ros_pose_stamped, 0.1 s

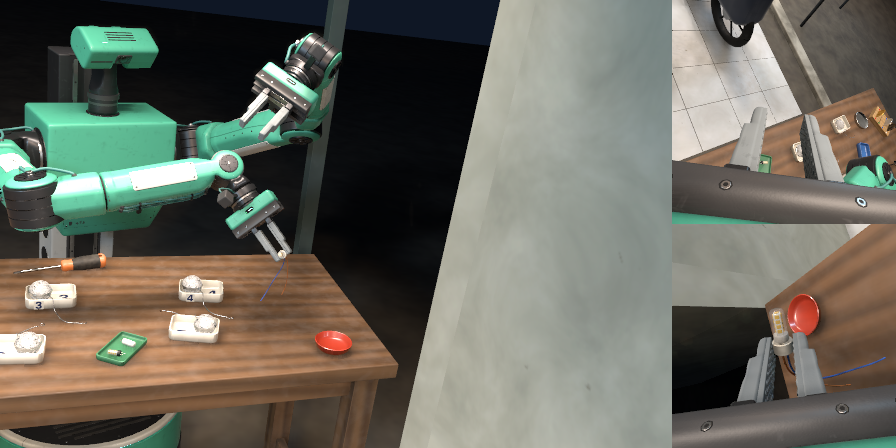R 684 154 191, 70 33 -64, -31 -66 -68, 17. L 751 14 482, 32 -78 -53, -73 -57 39, 30. Base. Camera 1778 -628 787, -72 60 -36, 59 79 15
right_pose: {position: {x: 0.6845, y: 0.1537, z: 0.1910}, orientation: {x: -0.858, y: 0.287, z: -0.307, w: 0.295}}
right_gripper: {position: 0.0165}
left_pose: {position: {x: 0.7514, y: 0.0145, z: 0.4818}, orientation: {x: 0.822, y: -0.299, z: 0.327, w: 0.357}}
left_gripper: {position: 0.0298}
base: {forward: 0.0000, left: 0.0000, turn_left: 0.000}

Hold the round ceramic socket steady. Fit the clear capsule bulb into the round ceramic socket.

right_pose: {position: {x: 0.6835, y: 0.1749, z: 0.1751}, orientation: {x: -0.850, y: 0.388, z: -0.260, w: 0.243}}
right_gripper: {position: 0.0089}
left_pose: {position: {x: 0.7513, y: 0.0139, z: 0.4821}, orientation: {x: 0.822, y: -0.300, z: 0.327, w: 0.357}}
base: {forward: 0.0001, left: 0.0000, turn_left: 0.000}
